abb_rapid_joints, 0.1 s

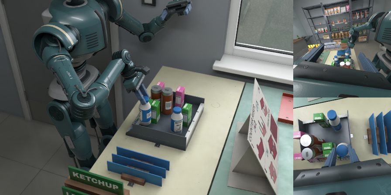R joints 70 41 -83 135 -132 94 84, 386 -109 200, 45 4 -89, 10 -100 0, 34. L joints 26 36 20 107 -56 96 -61, 389 249 433, 6 -100 -7, -93 -3 -36, 110. Torso joints 485. Base. Camera 881 -1291 1152, -31 74 -59, 93 37 -1
T_ROB_R: MoveAbsJ [70.1,40.9,-82.8,134.7,-131.9,94.0,83.9], vmax, fine, tool0;
T_ROB_R: g_MoveTo 34.3;
T_ROB_L: MoveAbsJ [26.3,35.6,19.6,106.5,-55.7,96.2,-60.6], vmax, fine, tool0;
T_ROB_L: g_MoveTo 110.0;
Set_torso [485.1];
Set_base [0.0,0.0,0.0];

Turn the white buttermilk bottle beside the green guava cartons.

T_ROB_R: MoveAbsJ [68.9,37.3,-82.6,132.9,-133.3,99.8,93.2], vmax, fine, tool0;
T_ROB_R: g_MoveTo 31.2;
